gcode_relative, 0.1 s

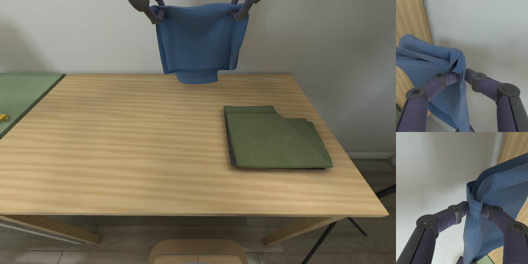R 686 -101 1135, 80 26 -54, -56 0 -83, 4, tips 0 4 143, 0 25 145. L 678 104 1121, 80 -26 -54, 56 0 83, 0, tips 0 8 144, 0 -8 142. Base. Head 0 49. Camera 116 1 1238, 66 0 -76, 0 -100 0

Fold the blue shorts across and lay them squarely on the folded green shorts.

T1 G91 G1 X0.0 Y0.0 Z0.0 A0.0 B0.0 C0.0 S0.0
T2 G91 G1 X-0.3 Y0.1 Z0.1 A0.0 B0.0 C0.0 S0.0
M100 (base) -8.4 -27.7 -0.1
